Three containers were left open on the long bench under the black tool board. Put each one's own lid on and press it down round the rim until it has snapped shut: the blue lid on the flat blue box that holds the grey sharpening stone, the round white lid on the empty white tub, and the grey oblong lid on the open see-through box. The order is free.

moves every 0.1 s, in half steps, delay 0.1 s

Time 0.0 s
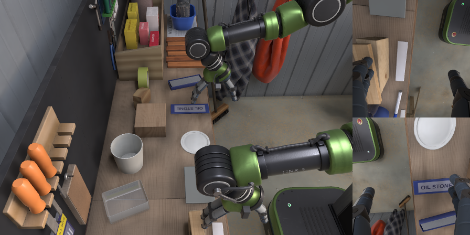C547 R537670429500600500400500498126t500425646i512574647m488574647e600584430 L539671319500600500600500502126t500575645i512426647m488426647e602584320

R504498500 L504498500
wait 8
R506498502500502502500t500501500i500499500m500499500 L502496502500498500500t500499500i500501500m500501500
R512510508496508504500t500509500i500491500m500491500 L496488506498490500500t500491500i500509500m500509500
R523524513492518506500t500512500i500488500m500488500 L487480513496478502500t500488500i500512500m500512500
R531540521490528510500t500511500i500489500m500489500 L479472521496466502500t500489500i500511500m500511500
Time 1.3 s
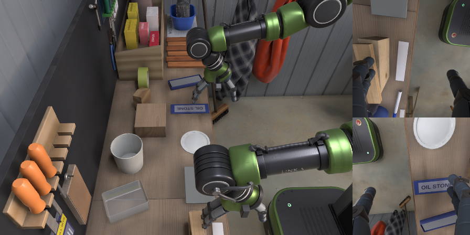C547 R537671430499600499400499501122t500430646i512569647m488569647e602585431 L538670319500600500600500505122t500571646i512431647m488431647e602583320

R533546527489536514500t500510499i500490499m500490499 L475468525494460502500t500496500i500499500m500499500
R533546529487538515500t500511500i500489500m500489500 L471466527494456504500t500492501i500506501m500506501
R529540529485540517500t500511500i500489500m500489500 L471466525492454504500t500498500i500503500m500503500
R521532527485540517500t500512500i500488500m500488500 L473468525492454506500t500497499i500504499m500504499
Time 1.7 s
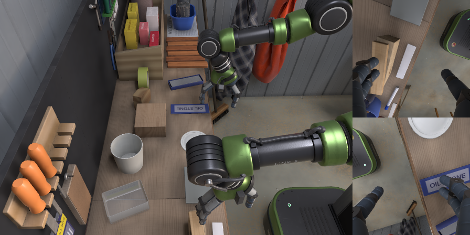C547 R543680434489599492404491525091t500445646i512553647m488553647e614595436 L532664324499600495595503532103t500560646i512440647m488440647e598580321

R513524527485540517500t500511498i500489497m500489497 L473468525492454506500i500502499m500502499
R503514528487538517500t500511494i500489493m500489493 L475470525494456508500t500490501i500506501m500506501
R495506528487538517500t500512488i500488488m500488488 L475472523494456510500t500499500i500501500m500501500
R487494527487538517500t500506498i500496499m500496499 L479474523494456510500t500501500
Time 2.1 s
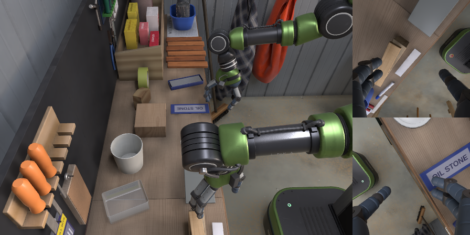C547 R544684439478597488412486545066t500457643i512541643m488541643e621599439 L527660328497599490584508554096t500556646i512443647m488443647e598579322

R481486525485540517500t500512499i500491498m500491498 L481476521492456512500
R475478525485538519500t500502497i500499498m500499498 L483478519495456514500
R473476527485538519500t500509495i500493496m500493496 L487482519495456516500
R469472525485538519500t500514492i500490495m500490495 L489484516497456518500
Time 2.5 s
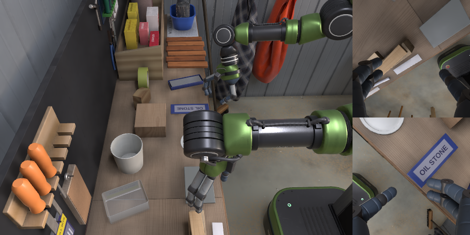C547 R539682443465593486427482566049t500467638i512533638m488533638e626601442 L523656331493599485566516574100t500559646i512442647m488442647e601582324

R469472525485540519500t500497499i500503500m500503500 L493488516497458520500
R471474525487538517500t500501498i500498498m500498498 L494492512497460522500
R475476525487538517500t500494496i500502495m500502495 L496496512499460522500
R479480525487538519500t500494499i500504498m500504498 L500498510501460524500
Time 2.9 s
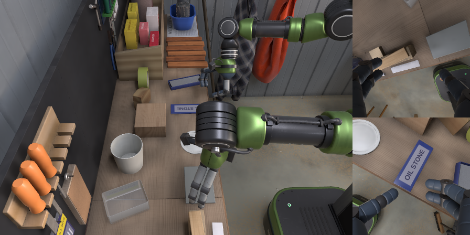C547 R533676449452587489449482584042t500471633i512530635m488530635e631603443 L521654334485597479539525589100t500559646i512442647m488442647e609590325

R485486525485540519500t500494500 L502500508501460526500
R487490525485540519500 L506504508501462526500
R491496524487538517500 L506506508503462526500
R493498520489532514500 L506508506503462526500
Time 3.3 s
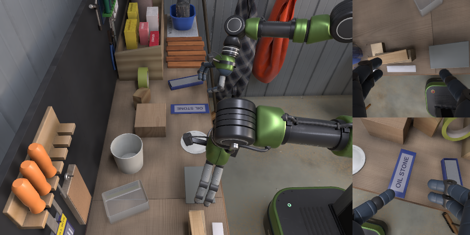C547 R530675453441580494472486595052t500465633i512534634m488534634e637606443 L521655336476594476513528595100t500559646i512442647m488442647e619597325

R497500516491526512500 L506508506503462528500
R498498510494516508500 L508510506503462526500
L508510508503462526500
L508510506501460526500
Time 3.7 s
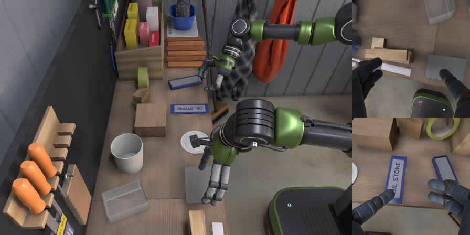C547 R529675456436577498484489598052t500465633i512534634m488534634e639607443 L522656337468590471486526596100t500559646i512442647m488442647e628602326

L506510508501460526500
L504508510501460524500
L502508510501460522500
L500506512499460522500
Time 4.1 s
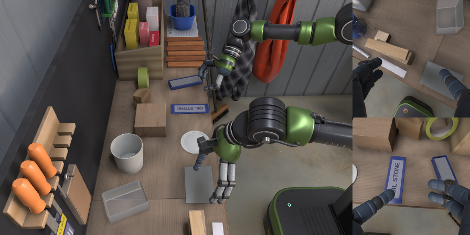C547 R529675456436577498485489598052t500465633i512534634m488534634e639607443 L522658338464586464462522590100t500559646i512442647m488442647e634604327

L498506512497458522500
L499504514497458522500
L497504514497458520500
L497504514497458520500
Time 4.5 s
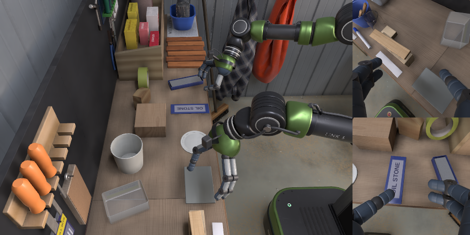C547 R529675456436577498484489598052t500465633i512534634m488534634e639607443 L522659340464581453438517577100t500559645i512442647m488442647e636605330

L495502514495458518500
L495502514495464518500
L494500512497472514500
L498498508498482510500
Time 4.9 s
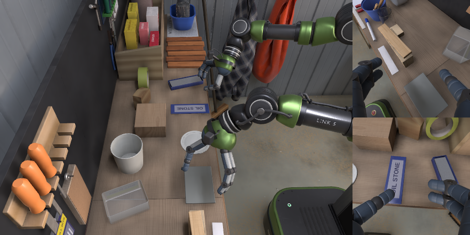C547 R529675456436577498484489598052t500465633i512534634m488534634e639607443 L520660343467575443421511560100t500559645i512442647m488442647e634604334

hold
hold
hold
hold
L502500498
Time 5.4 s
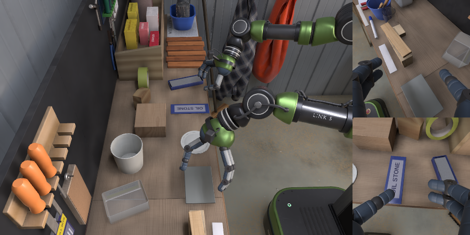C547 R529675456436577498484489598052t500465633i512534634m488534634e639607443 L520659343468574441417509555100t500559645i512442647m488442647e632603336

hold
R504498498
L502498498
hold
R502496498
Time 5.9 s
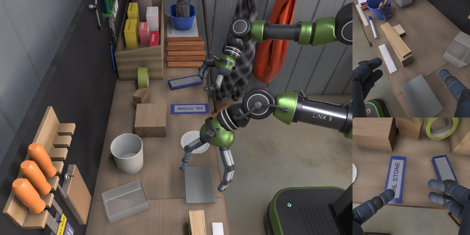C547 R529675456436577498484489598052t500465633i512534634m488534634e640607442 L520660343468574441417509555100t500559645i512442647m488442647e632603335

hold
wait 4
Re500510500 Le498508500
hold
Re504522498 Le500520500
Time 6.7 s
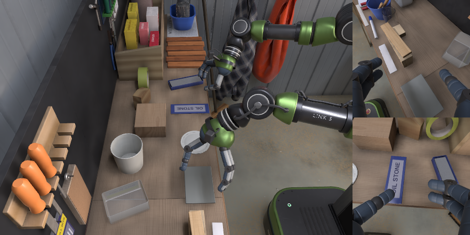C547 R529674456436577498484489598052t500465633i512534634m488534634e640608442 L520660343469574441417509555100t500559645i512442647m488442647e632604335

R502496498e504524498 L502496498e498522500
Re504530498 Le500528500
Re504532498 Le500530500
Re504534498 Le498532500
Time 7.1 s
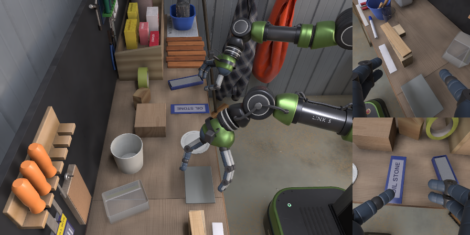C547 R529674456436577498484489598052t500465633i512534634m488534634e641612442 L520659343468574441417509555100t500559645i512442647m488442647e633608335

Re504538498 Le498536500
Re504540498 Le498538500
Re502544498 Le496540500
Re502546500 Le496544502
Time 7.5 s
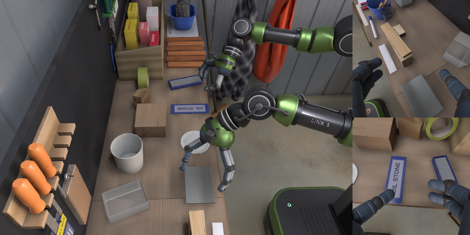C547 R529674456436577499485489598052t500465633i512534634m488534634e642620441 L520659343468574441417509555100t500559645i512442647m488442647e633615335

Re502548500 Le494546502
Re500550500 L502496498e494546502
R502496500e498550500 Le492546502
Re498550500 Le490546502
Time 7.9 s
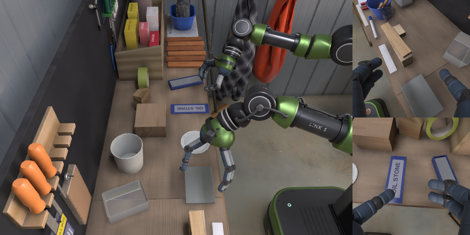C547 R529674456436577498485489598052t500465633i512534634m488534634e643626441 L520659343468574441417509555100t500559645i512442647m488442647e633622335

Re496550502 Le490546504
Re494550502 Le488546504
Re494550502 Le488546504
Re492550502 Le486546505
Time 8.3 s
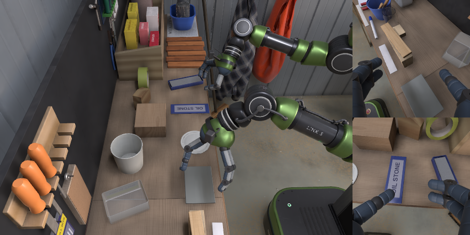C547 R529674456436577498485489598052t500465633i512534634m488534634e642635441 L520659343468574441417509555100t500559645i512442647m488442647e632630335

Re492550502 Le486544505
Re490548502 Le484544505
Re490548504 Le484542507
Re488548504 Le484542507
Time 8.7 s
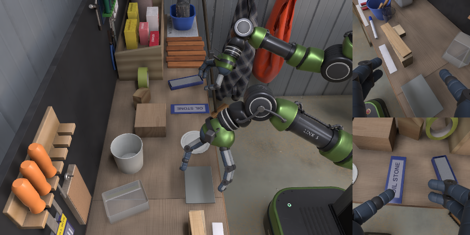C547 R529674456436577498485489598052t500465633i512534634m488534634e642644442 L520659343468574441417509555100t500559645i512442647m488442647e631638336

Re488548504 Le482542507
R500498498e486548505 Le482542507
Re484546505 Le480542507
Re484546505 Le480540507
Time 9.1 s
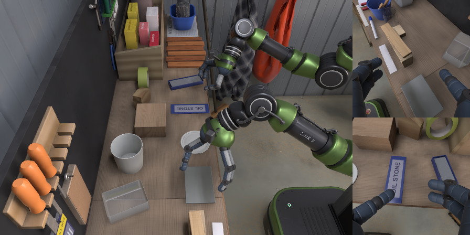C547 R529674456436577499485489598052t500465633i512534634m488534634e639654443 L520659343468574441417509555100t500559645i512442647m488442647e628648337

Re484546507 L502500500e480540507
Re482546507 Le478538507
Re482544507 Le478538509
Re482544507 Le478538507
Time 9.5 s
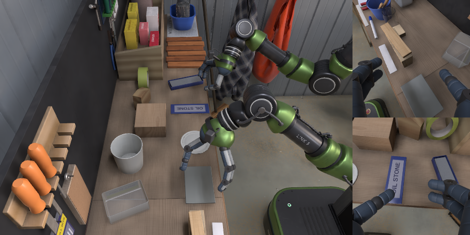C547 R529674456436577498485489598052t500465633i512534634m488534634e636662444 L520659343468574441417509555100t500559645i512442647m488442647e625655339

Re482538507 Le480532507
Re484532507 Le482528507
R502498498e486526505 Le484522505
Re488522504 Le486518505
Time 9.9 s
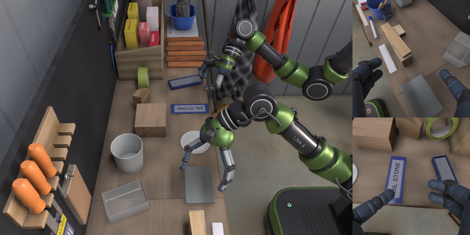C547 R529674456436577498484489598052t500465633i512534634m488534634e634668445 L520659344468574441417509555100t500559645i512442647m488442647e622661340

Re490520502 Le488516504
R502500498 L502500498
Re494512502 Le492510502
hold
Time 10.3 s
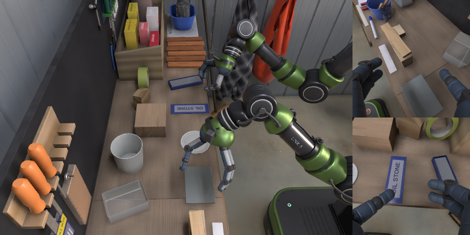C547 R529674456436577498484489598052t500465633i512534634m488534634e632671445 L520659343468574441417509555100t500559645i512442647m488442647e620663340

hold
hold
hold
R485516485
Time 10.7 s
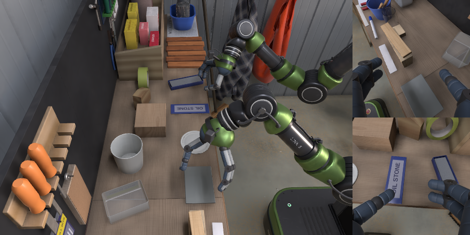C547 R529674456436577498484489598052t500465633i512534634m488534634e632672446 L520659343468574441417509555100t500559645i512442647m488442647e620664340

R469534469
R448552452
R440562444
R442558446
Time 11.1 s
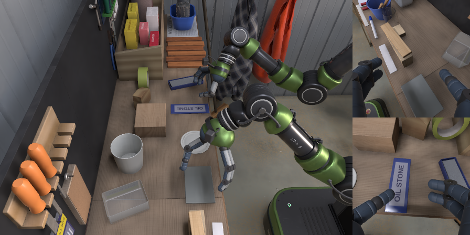C547 R523681450436577498484489598052t500465633i512534634m488534634e631671444 L520659343468574441417509555100t500559645i512442647m488442647e620664340

R454548456
R473528471 L504500498
hold
hold
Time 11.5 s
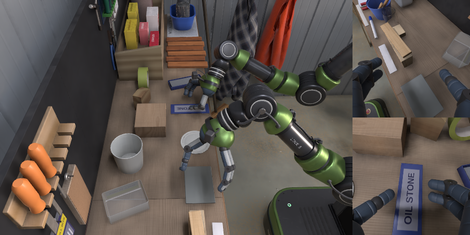C547 R515689443436577498484489598052t500465633i512535634m488534634e628670442 L520660343468574441417509555100t500559645i512442647m488442647e620664340

R502498500
hold
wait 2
R502514498
R502528498
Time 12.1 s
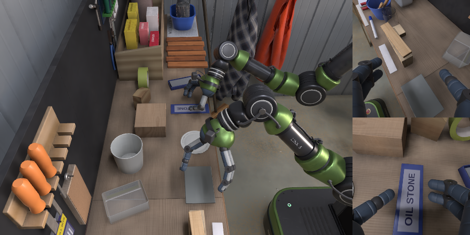C547 R515689443436577498484489598052t500465633i512535634m488534634e628670441 L520660343468574441417509555100t500559645i512442647m488442647e620664340

R502536498
R502530498498500502500
R502524500
R502520500
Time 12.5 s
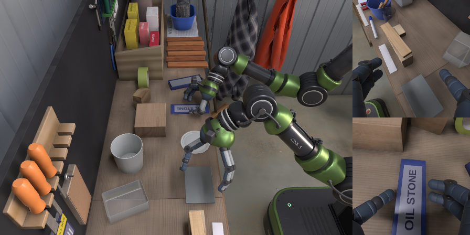C547 R515695443436576498485490598052t500465633i512534634m488534634e629671441 L520660343468574441417509555100t500559645i512442647m488442647e620664340

hold
hold
hold
Rt500504497i500496497m500496497
R502506498t500506498i500494498m500494498
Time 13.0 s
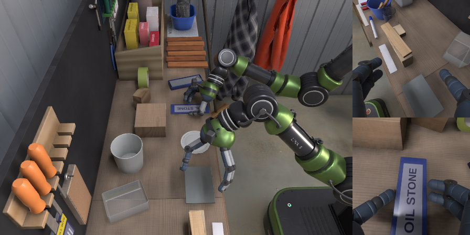C547 R515696443435576498485490598052t500465633i512535634m488535634e630671441 L520660343468574441417509555100t500559645i512442647m488442647e620664340

Rt500502499i500498499m500498499
Rt500503498i500498499m500497499
Rt500504497i500497497m500495498
hold
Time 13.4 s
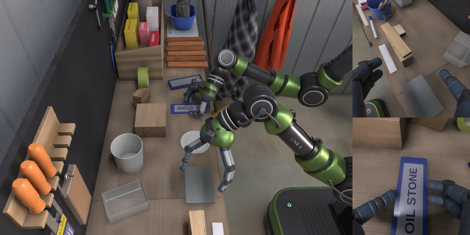C547 R514697443435576498485490598043t500470630i512530631m488532631e630671441 L520660343468574441417509555100t500559645i512442647m488442647e620664340

Rt500504498i500496498m500495498
hold
Rm500495499
Rt500503499
R504498498i500499500
R504488498
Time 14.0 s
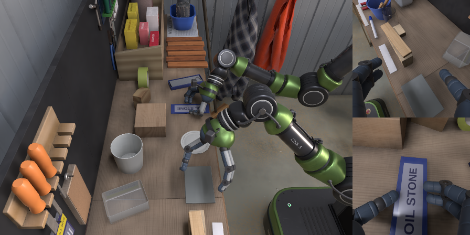C547 R514697443435576498485490598039t500472628i512526630m488531630e630671441 L520660343468574441417509555100t500559645i512442647m488442647e620664340

R504472500
R502450502
R506432510500498500500
R517434531500494500500
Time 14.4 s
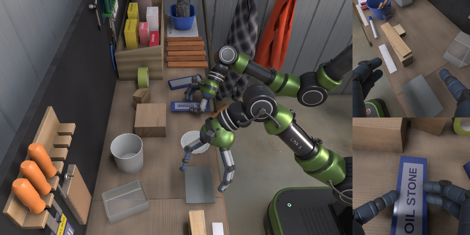C547 R515690444435576498484490598039t500472628i512525629m488530631e628671442 L520660343468574441417509555100t500559645i512442647m488442647e620664340

R530446555500492500500
R541466574500490500500
R543478582500488500500
R541484576502488500500
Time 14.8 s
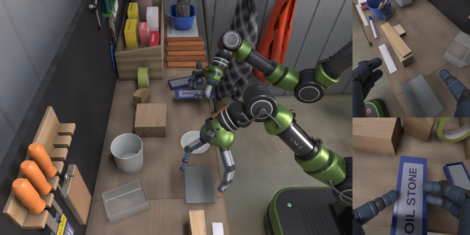C547 R520683453436576494480490597039t500472628i512525629m488530631e628670445 L520660343468574441417509555100t500559645i512442647m488442647e620664340

R533488561502490500500 L502498498
R522492537
hold
hold
